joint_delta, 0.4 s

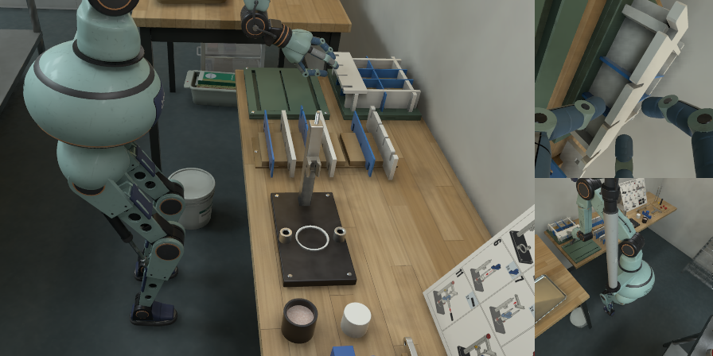R joints -15 41 130 17 -59 -2, 534 88 878, 87 -2 -50, 50 -3 87, 39, tips 0 -28 147, 24 14 146, -24 14 147. Torso joints 280. Base. Camera 156 -1203 1556, 14 76 -64, 99 -12 7

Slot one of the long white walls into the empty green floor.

R492527497513447495501t500501499i500500500m500500500 B500500500
